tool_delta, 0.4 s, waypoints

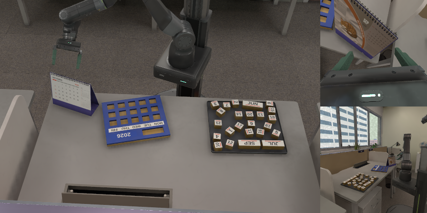R -454 1276 1404, -12 66 -74, -87 -43 -23, 110. Base. Camera 1448, 1 75 66, 100 -1 0

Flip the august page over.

R413510557468522531500 B500500500
